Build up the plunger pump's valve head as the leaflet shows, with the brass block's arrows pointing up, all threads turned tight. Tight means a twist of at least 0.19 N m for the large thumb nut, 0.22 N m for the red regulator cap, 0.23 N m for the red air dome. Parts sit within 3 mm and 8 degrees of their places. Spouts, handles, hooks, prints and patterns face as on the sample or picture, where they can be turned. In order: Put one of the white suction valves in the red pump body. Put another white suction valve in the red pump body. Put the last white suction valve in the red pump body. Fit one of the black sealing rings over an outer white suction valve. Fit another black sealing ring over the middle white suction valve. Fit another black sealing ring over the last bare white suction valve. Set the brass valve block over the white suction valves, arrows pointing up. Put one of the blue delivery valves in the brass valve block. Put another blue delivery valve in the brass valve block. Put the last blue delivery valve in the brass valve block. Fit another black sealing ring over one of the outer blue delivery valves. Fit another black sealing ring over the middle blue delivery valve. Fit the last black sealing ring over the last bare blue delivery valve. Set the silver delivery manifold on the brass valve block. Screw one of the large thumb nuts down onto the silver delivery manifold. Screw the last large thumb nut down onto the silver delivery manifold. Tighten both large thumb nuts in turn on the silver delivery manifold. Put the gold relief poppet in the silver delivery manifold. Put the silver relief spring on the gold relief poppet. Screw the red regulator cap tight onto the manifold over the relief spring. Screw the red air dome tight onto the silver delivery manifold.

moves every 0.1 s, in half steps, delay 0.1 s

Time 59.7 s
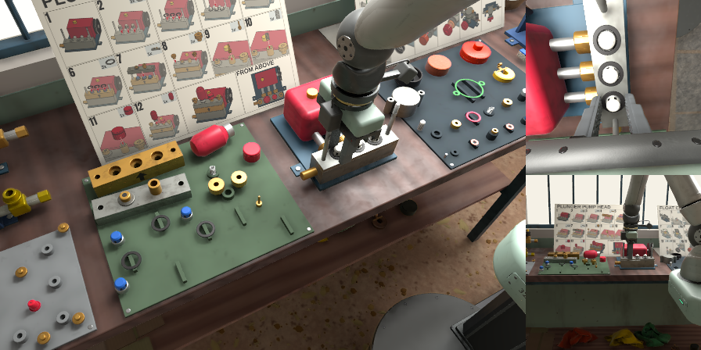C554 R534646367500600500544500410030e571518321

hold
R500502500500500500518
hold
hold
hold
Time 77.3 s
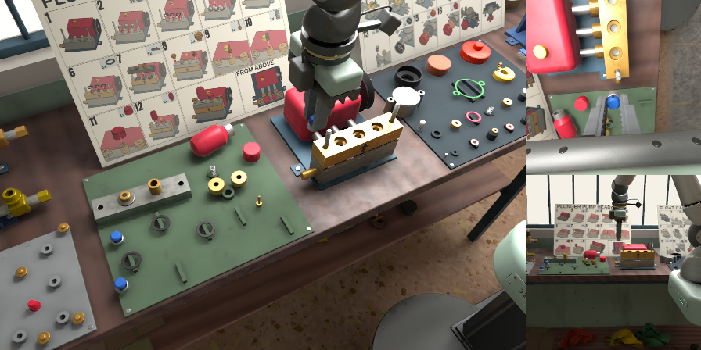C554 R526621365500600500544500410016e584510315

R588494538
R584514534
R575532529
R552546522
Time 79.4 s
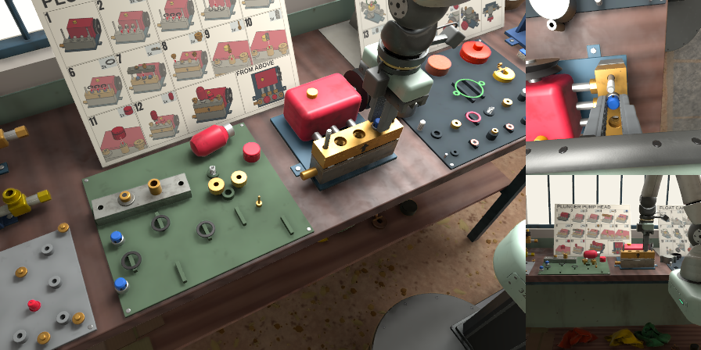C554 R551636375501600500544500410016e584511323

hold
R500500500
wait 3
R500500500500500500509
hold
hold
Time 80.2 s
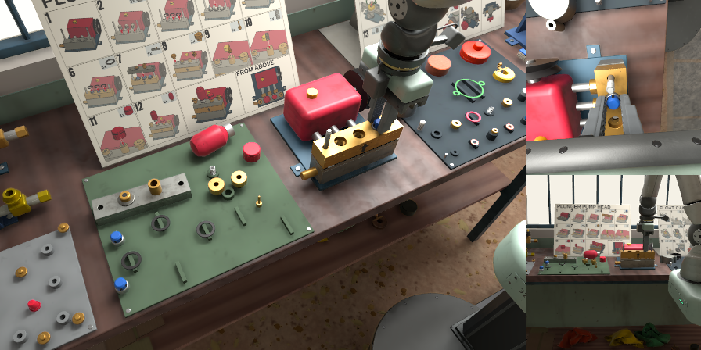C554 R551636375500600500544500410025e584511323

hold
R500496500
R500486500
R496470500
R487450495
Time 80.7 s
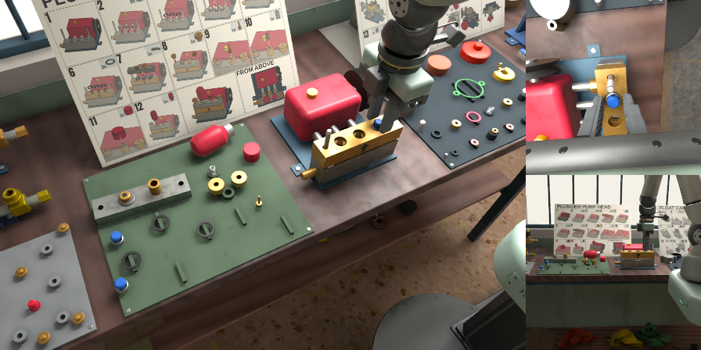C554 R551634375500600500544500410025e586510322

R466440485
R437448474
R413468465
R405490460
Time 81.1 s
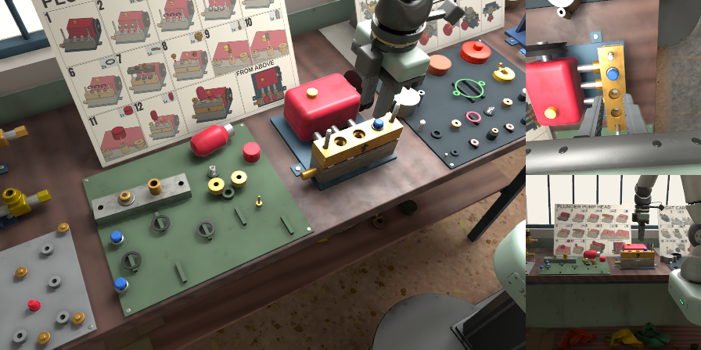C554 R541623371500600500544500410025e588509317

R404504459
R402514459
R402520459
R405522460
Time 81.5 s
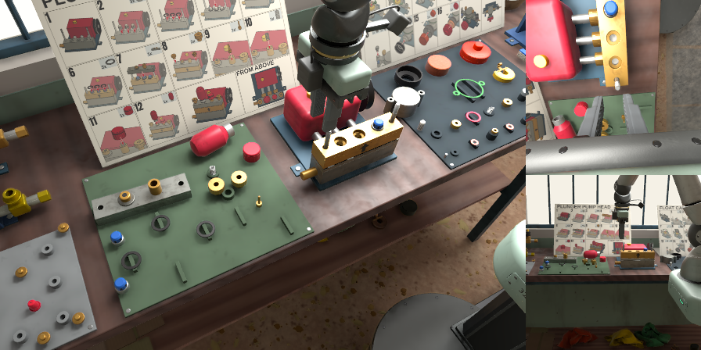C554 R519624362501600500544500410025e574515314

R405522460
R403522461e437542483
R405522460e439546482
R405522460e441548483
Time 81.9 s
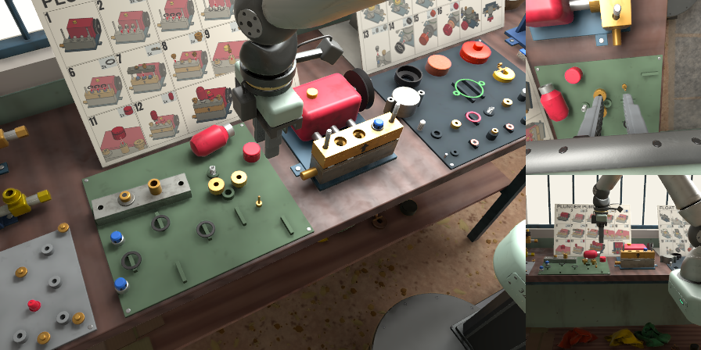C554 R497629353501600500544500410025e560524311

R405524460499500503500e441552487
R405524460
R405522460
R405522460
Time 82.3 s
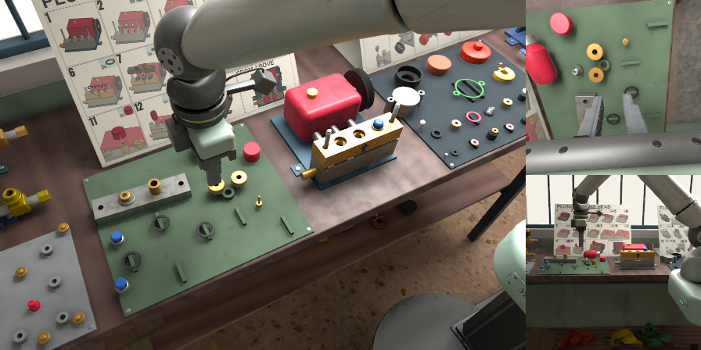C554 R476634344500600500544499410025e547537308

R405524462
R408526463
R413528465
R425526471
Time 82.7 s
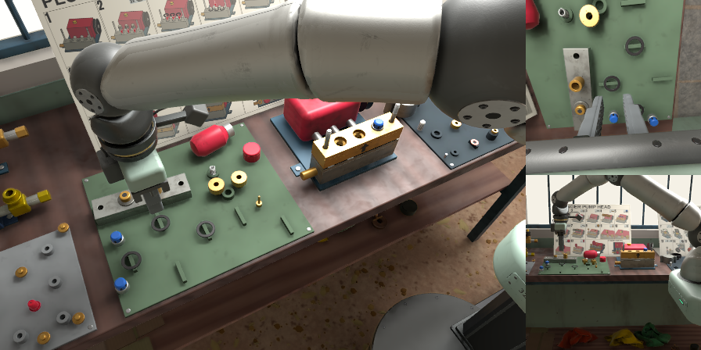C554 R455639335501600500544499410025e535555309

R442524479
R465522485
R482516491
R492506497
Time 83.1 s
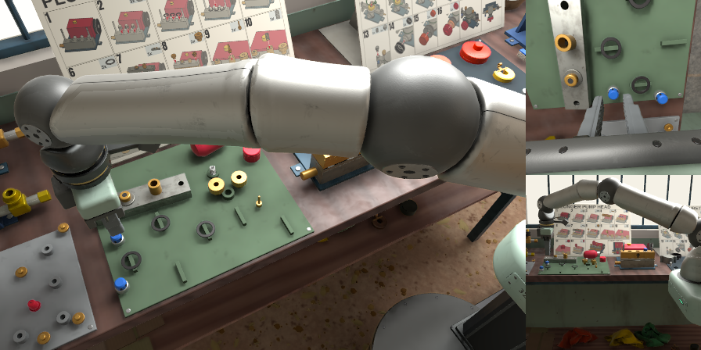C554 R444645331500600500544500410025e530568311

hold
hold
hold
R498512501
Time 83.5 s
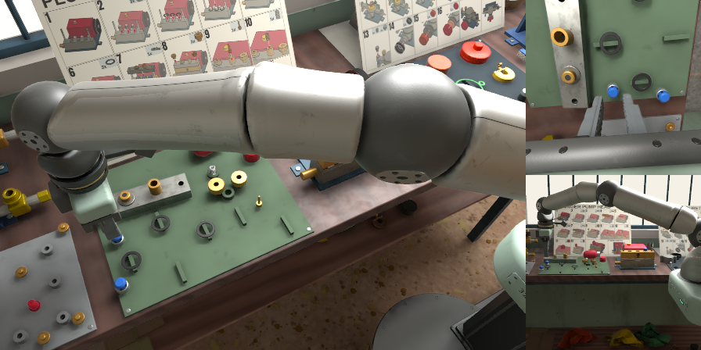C554 R443645330500600500544500410025e530568311

R498526501
R500534500
R500534500
R500528500
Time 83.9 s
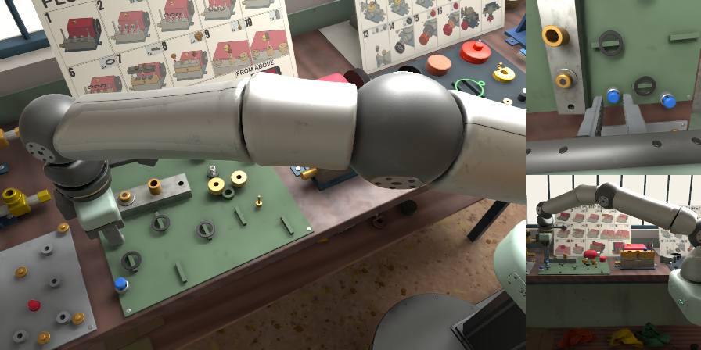C554 R443652330500600500544500410025e529571311

R500518500
hold
R500502500
hold
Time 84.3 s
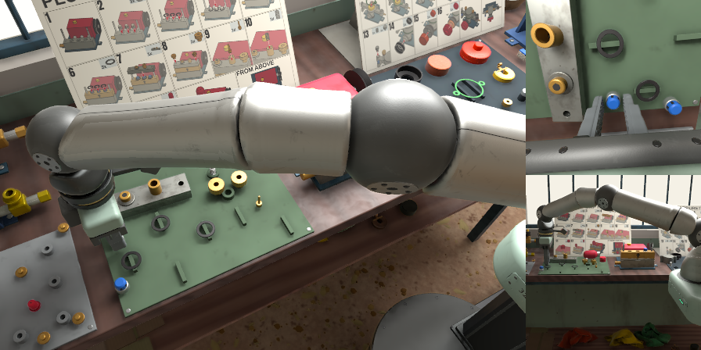C554 R443654330500600500544500410025e529572311

hold
R500500500500500500489
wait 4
R500500500500500500497
hold
R500500500500500500497
hold
R500494500
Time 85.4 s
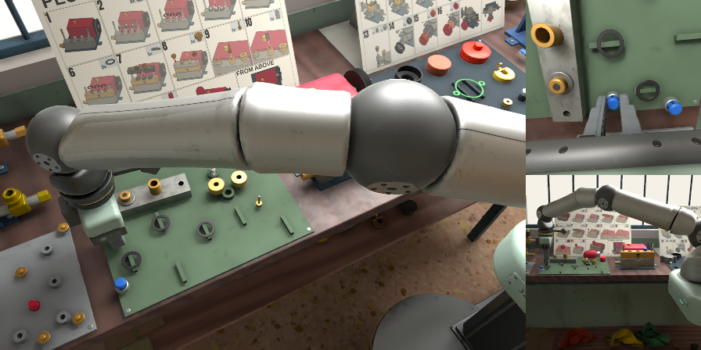C554 R443654330500600500544500410016e529572311

R500480500
R514468507
R539460517e523434483
R565458525e535412480
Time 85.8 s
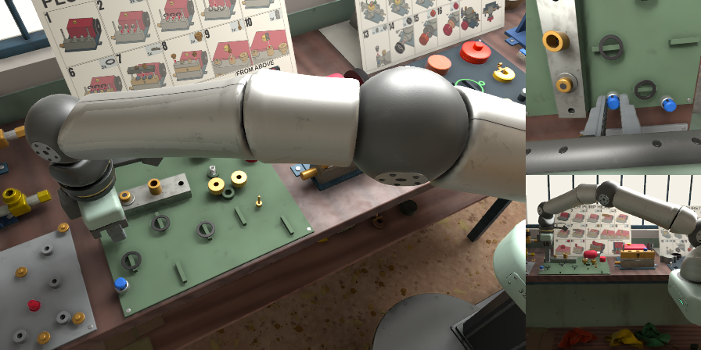C554 R447648332500600500544500410016e531564309

R580460529e545404488
R587464535
R589466536
R589466536
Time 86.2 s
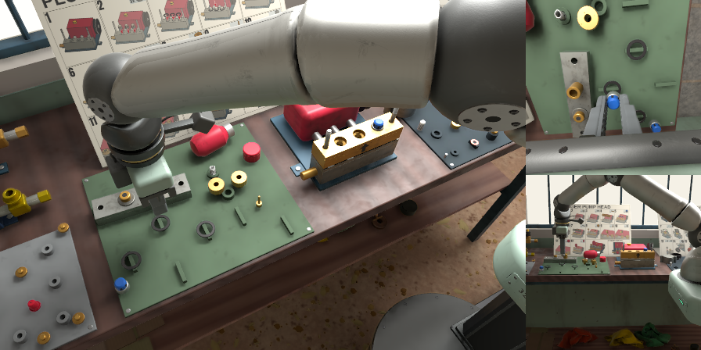C554 R466640340499600500544500410016e542543308

R589466536
R589468536
R590468538
R588468538501500497500
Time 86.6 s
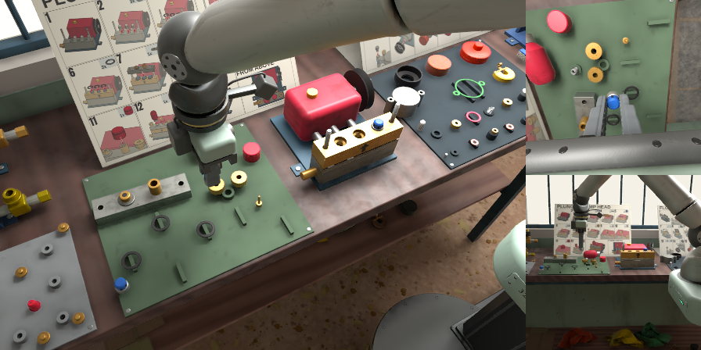C554 R486632348499600500544500410016e555529310

R587468537
R589468536
R590468538e560456505
R589468536
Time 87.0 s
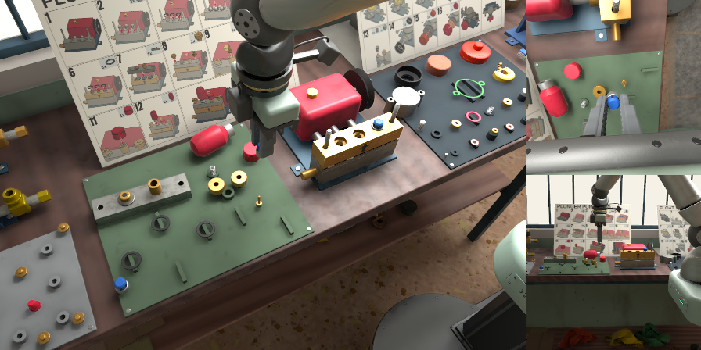C554 R506625356500600500544500410016e569518312

R588470534
R590476538
R590482538
R590496538
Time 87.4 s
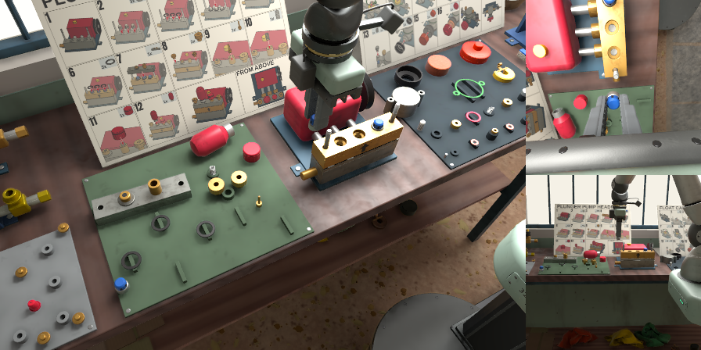C554 R526620364500600500544500410016e583510315

R587516535
R569536530
R543550517
R521550508
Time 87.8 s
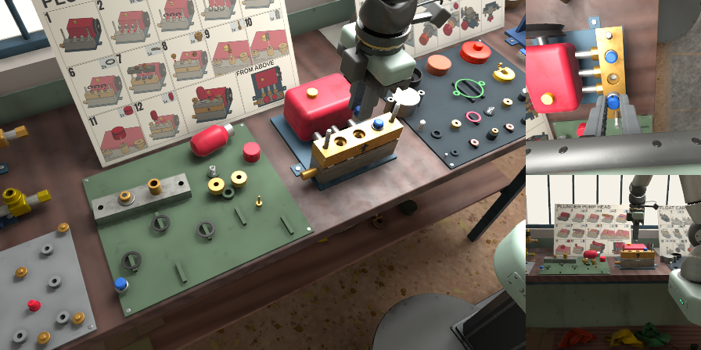C554 R542627370500600500544500410016e587509319

R509536505
R503520503
hold
R499502498
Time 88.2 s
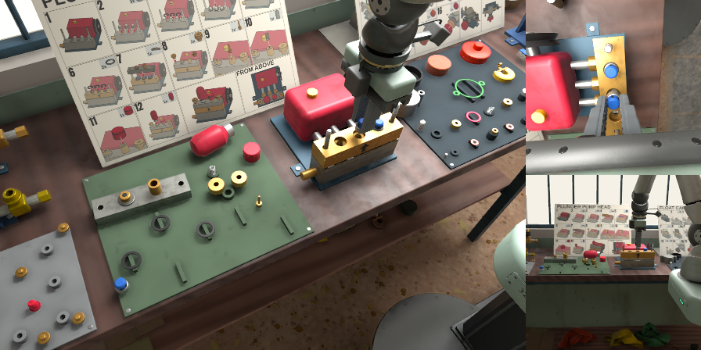C554 R543632371500600500544500410016e584511320

hold
hold
hold
R500504500
R500508500
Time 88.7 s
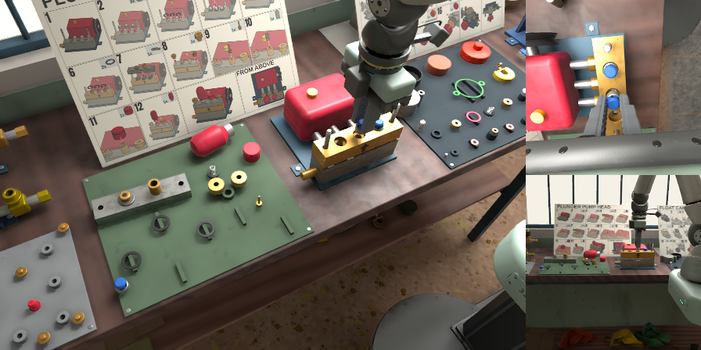C554 R543632371500600500544500410016e583511320

R500510500
R500510500
R500510500
R500510500
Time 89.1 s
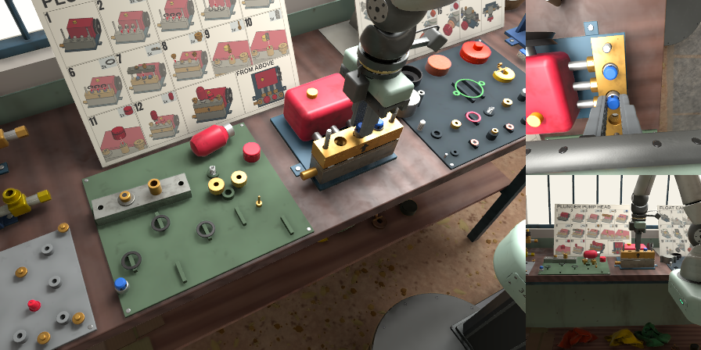C554 R543635371500600500544500410016e582511321

R500510500
R500508500
R500504500
hold
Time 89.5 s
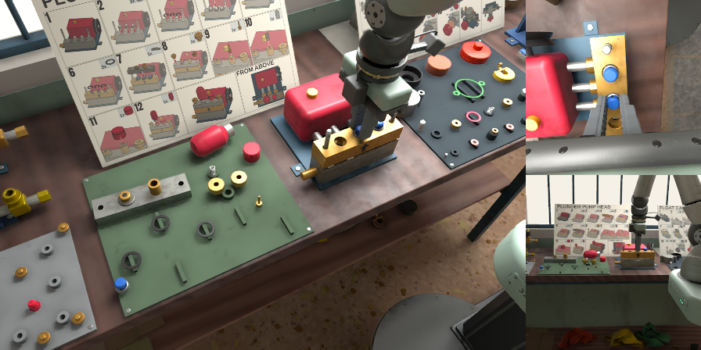C554 R543636371500600500544500410016e581512321

hold
R500502500500500500509
hold
hold
hold
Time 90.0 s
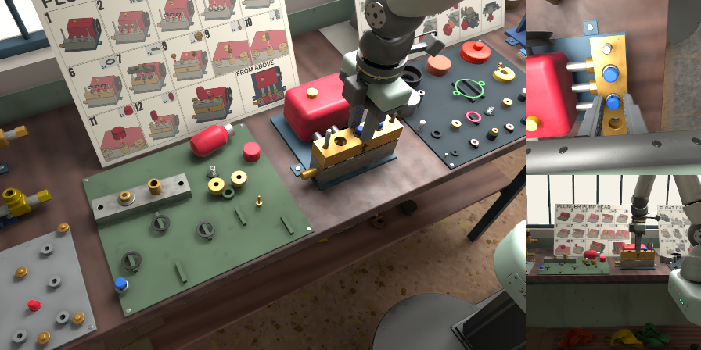C554 R543637371500600500544500410025e580512321

R500494500
R500482500
R494464496
R485446491500498500500
R468442479500496500500
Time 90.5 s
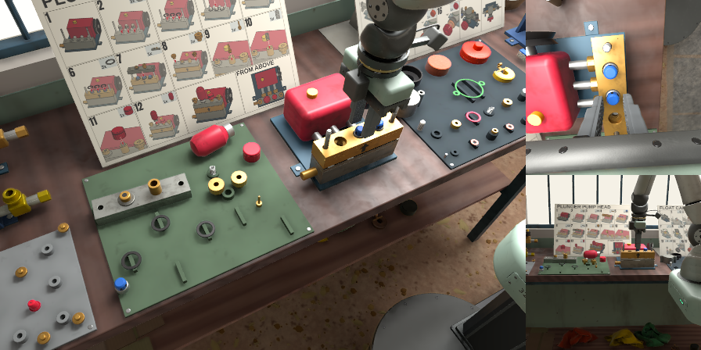C554 R542631370500600500544500410025e585510319

R443452462500496500500
R423470452500494500500
R414490447500494500500
R413506445500494500500e451520474
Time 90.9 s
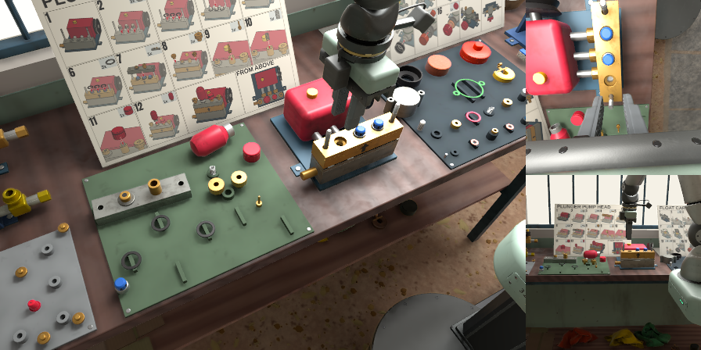C554 R528622362500600500548500412025e583510315

R415516445500494500500
R416520446500492500500
R416522446499492503500
R416522446499492503500
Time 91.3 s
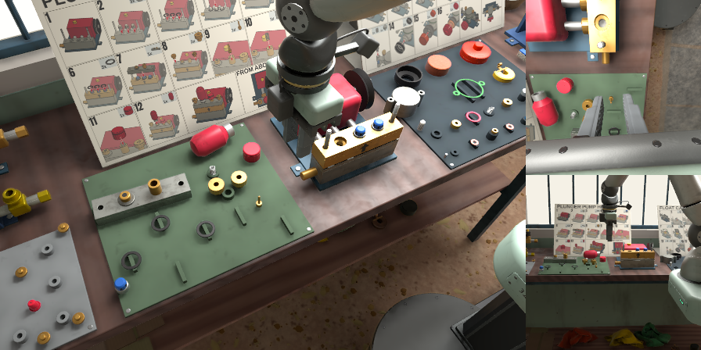C554 R509625349501600500552500415025e571516310

R416522446500492500500
R414524447500492500500
R415524445500492500500
R416522446501494502500
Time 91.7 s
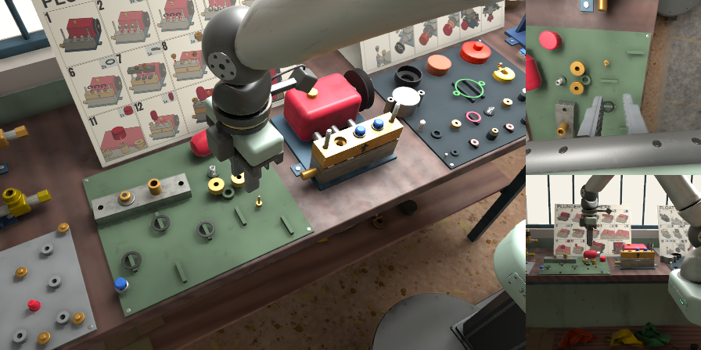C554 R492630339501600500557500418025e562523307

R416522446499494503500e449550475
R416522446498492501500
R416524446500492500500
R417526448501494502500
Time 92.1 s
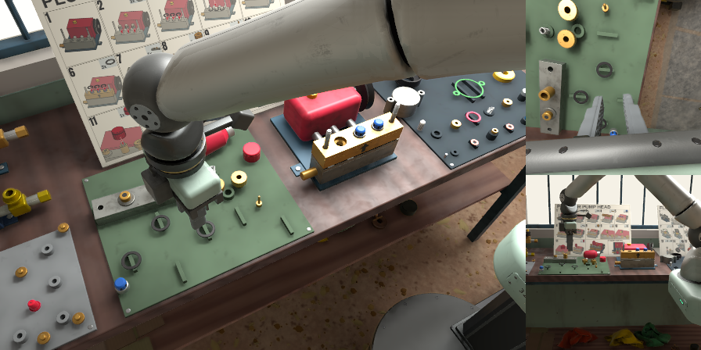C554 R471635325501600500562500422025e547538301

R419526449501494502500
R428526454
R439526462498498501500
R454524473498496501500
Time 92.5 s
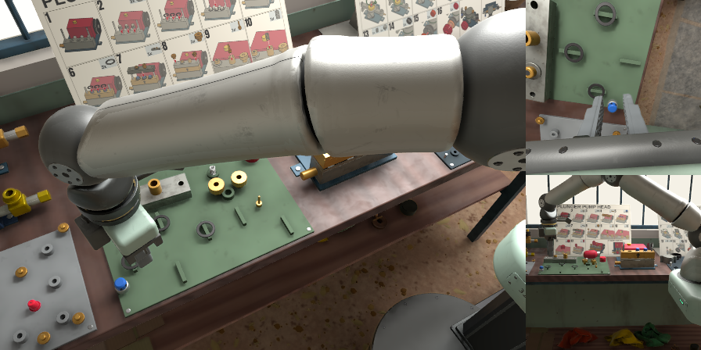C554 R456640315500600501564500424025e539550299

R473522484
R487514491
hold
hold
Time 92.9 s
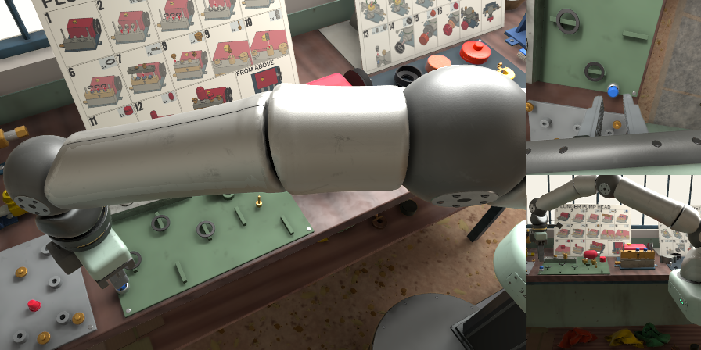C554 R448645311500600500566500425025e534559299

hold
hold
R500514500
R500528500
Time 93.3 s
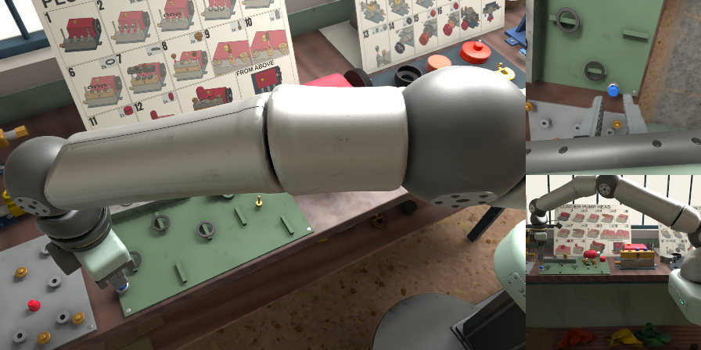C554 R448645311500600500566500425025e534560299

R500534500
R500532500
R500528500
R500518500
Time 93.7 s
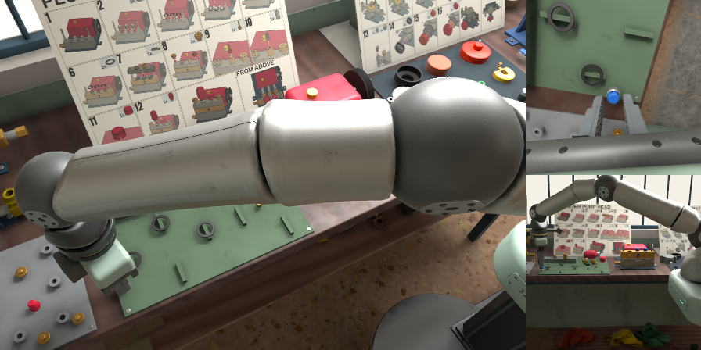C554 R448652311500600500566500425025e533562299

R500508500
hold
hold
hold
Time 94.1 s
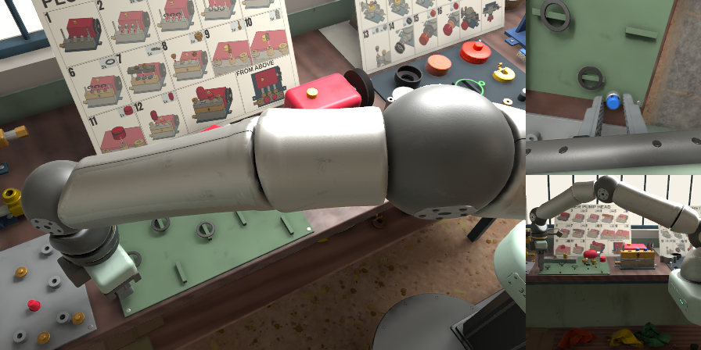C554 R448654311500600500566500425025e532563299

R500498500500500500489
hold
R500500500
R500500500500500500497
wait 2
R500486500
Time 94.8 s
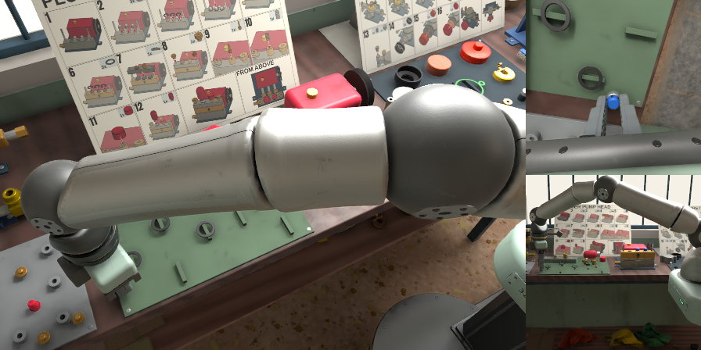C554 R448654311500600500566500425016e532563299

R503472503
R525460517500502500500
R548454533500504500500
R566448542500504500500e546418499
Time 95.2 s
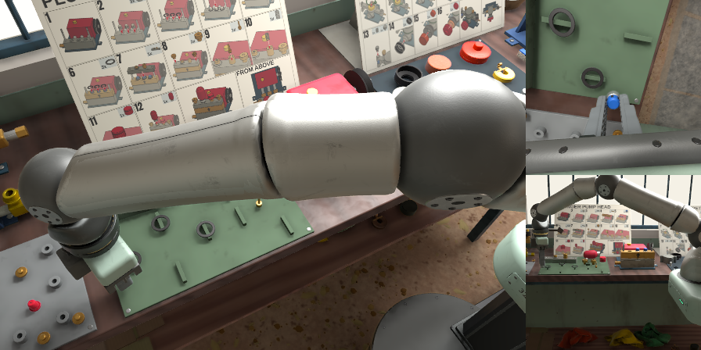C554 R452648313500600500565500424016e537554300

R575450547500504500500
R578452550500506500500
R581454555500506500500
R580456553502506499500
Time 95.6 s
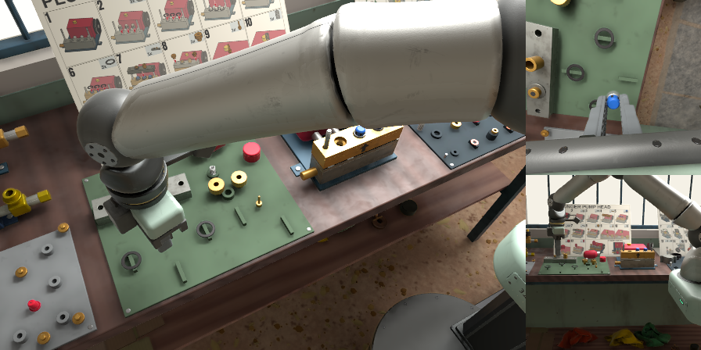C554 R469637324499600500562500421016e549536302

R581456551501508497500
R581456551499508498500
R580456553500508500500
R580456553500508500500
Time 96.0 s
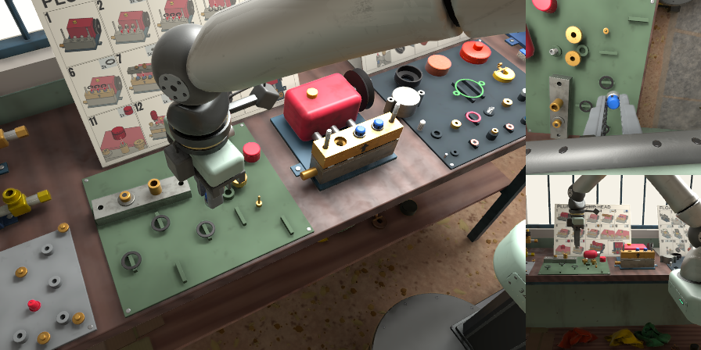C554 R487627336499600500557500418016e562522306

R579456552499508498500
R580456553501508497500
R580458553501508497500
R582462553500506500500e560470512
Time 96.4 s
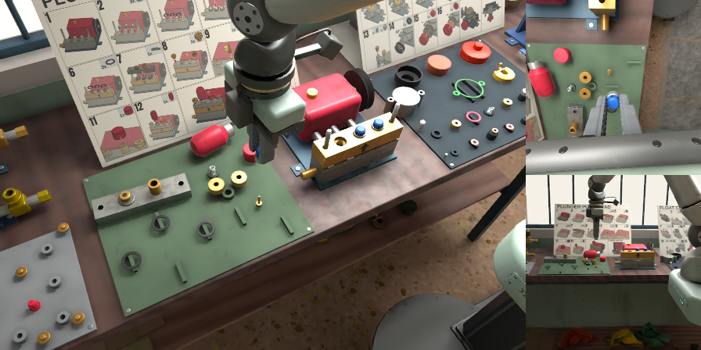C554 R505617348500600500552500415016e577513310

R582468554500506500500
R584486554499506498500
R582508554499506498500
R569542545502506499500
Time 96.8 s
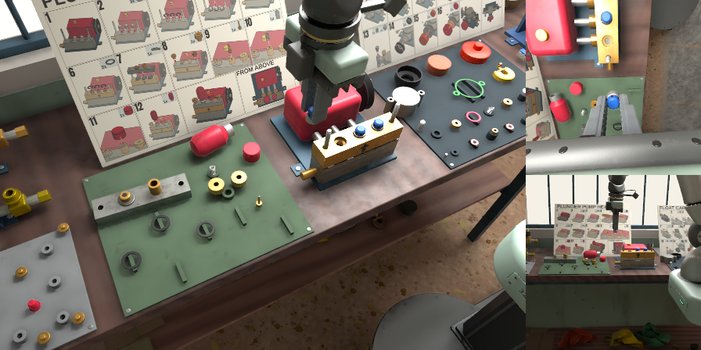C554 R524612360500600499548500412016e588508314

R554568535502506499500
R530574521
R513566509500504500500
R505550502
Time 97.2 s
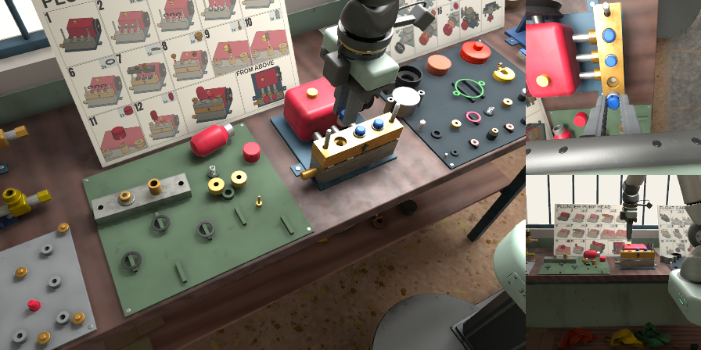C554 R534626367500600500545500411016e583511317

R503532501
R500514500
R500504500
hold
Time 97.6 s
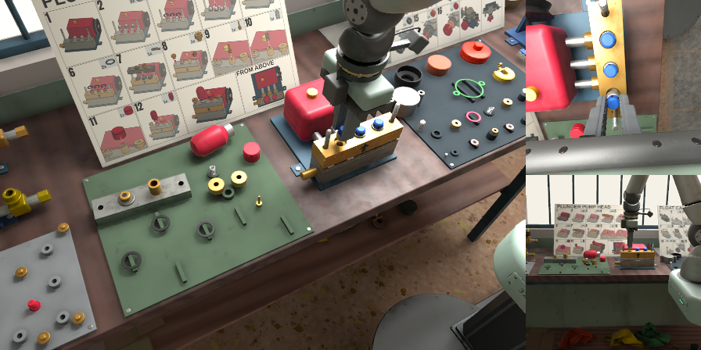C554 R534632367500600500544500410016e580512318

hold
R500502500
R500504500
R500506500
R500508500
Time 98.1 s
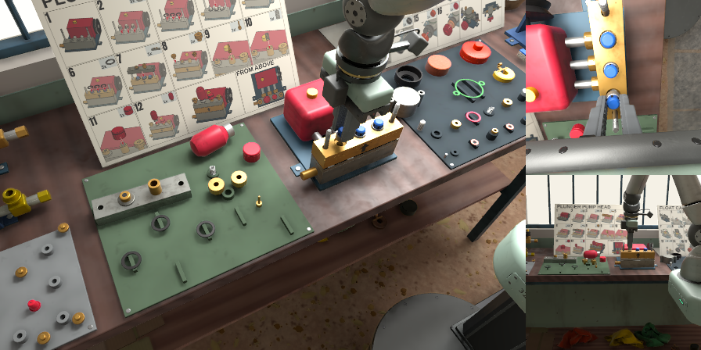C554 R534633367500600500544500410016e579513318

R500510500
R500512500
R500512500
R500512500
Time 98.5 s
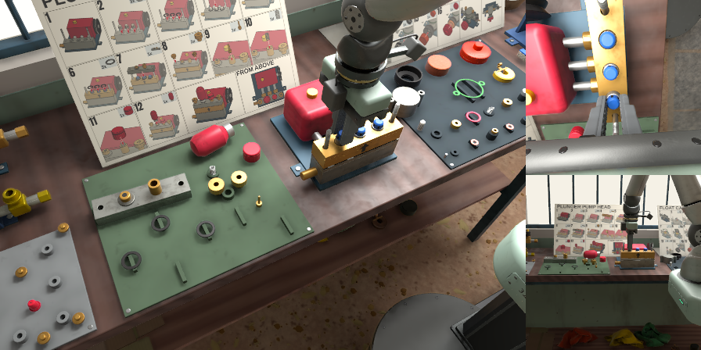C554 R534636367500600500544500410016e578513319

R500508500
hold
hold
R500502500500500500523
hold
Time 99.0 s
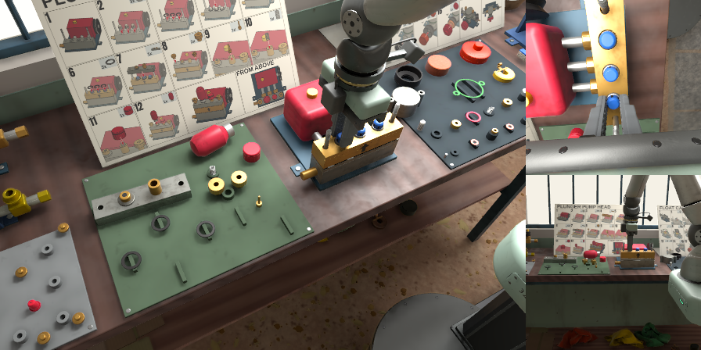C554 R534636367500600500544500410017e577514319

hold
hold
R500494500
R500484500
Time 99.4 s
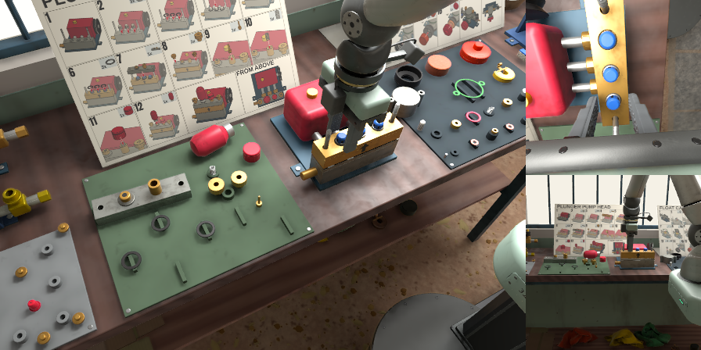C554 R534636367500600500544500410039e577514319

R485480491500496500500
R460486476500488500500
R438498465500476500500
R425508457499464498500
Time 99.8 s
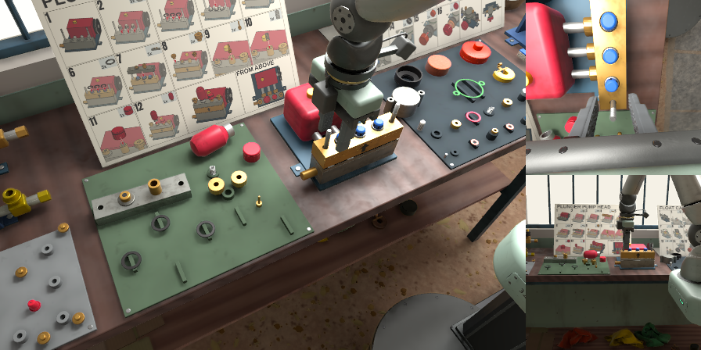C554 R526633362500600500553500415039e576514317

R419514454500458500500
R424516456500456500500
R431516459500456500500e459524488
R429516460501456502500
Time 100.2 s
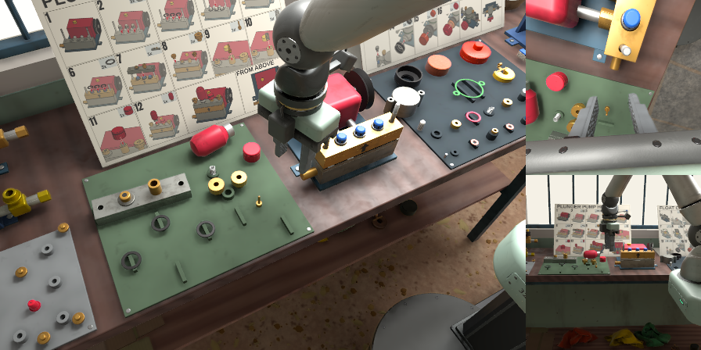C554 R509637353501600500578500437039e567519315

R431516459501456502500
R431518461500456500500
R429520460498456501500
R425522457498456501500
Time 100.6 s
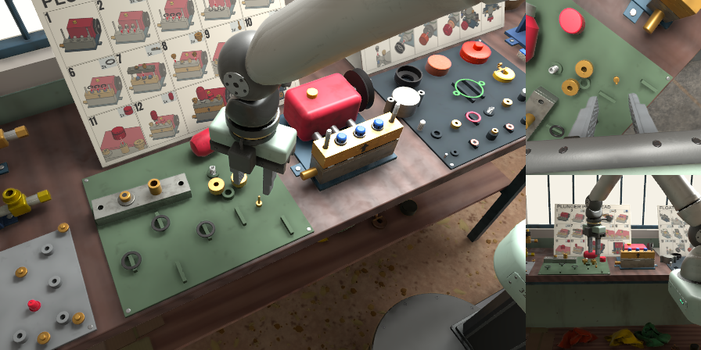C554 R493641343500600500595500467039e558526314

R429524460500462500500
R438524465501470502500
R454522473501480502500
R473520484500490500500
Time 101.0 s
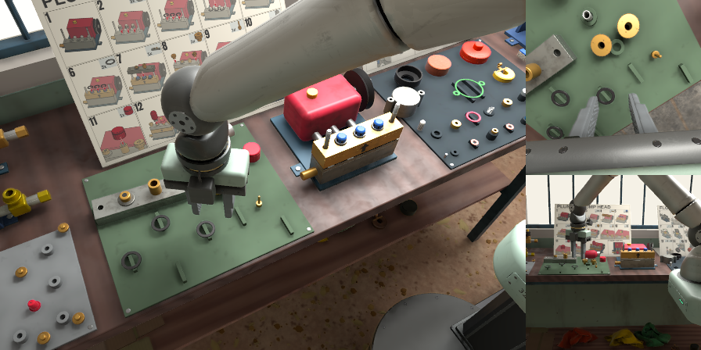C554 R480646336500600500600500491039e550534313

R487514491498496501500
hold
hold
R500500500
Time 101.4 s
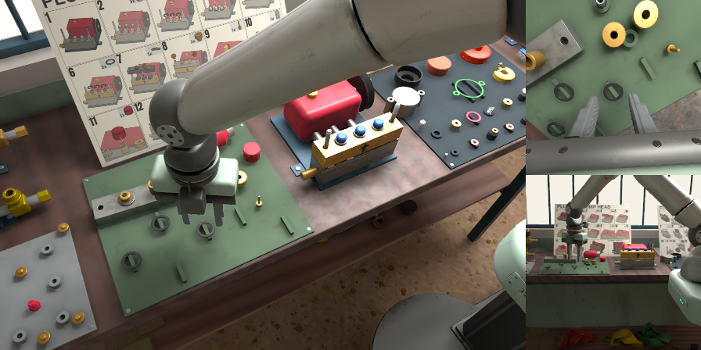C554 R478648335500600500600500493039e548536313

hold
R500506500
R500518500502498499500
R500526500
R498528501
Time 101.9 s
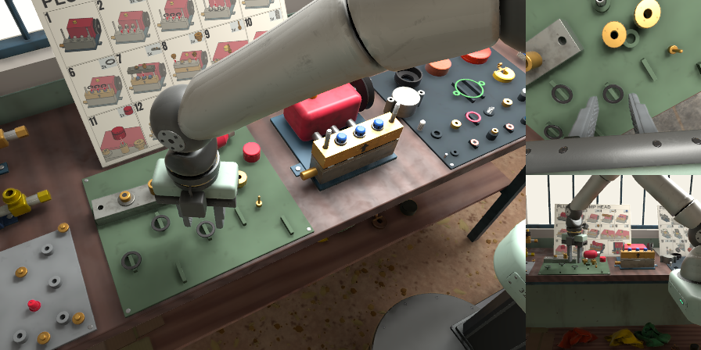C554 R478651334500600500600500493039e547538313

R499524503
R500520500
R502512499
R500504500
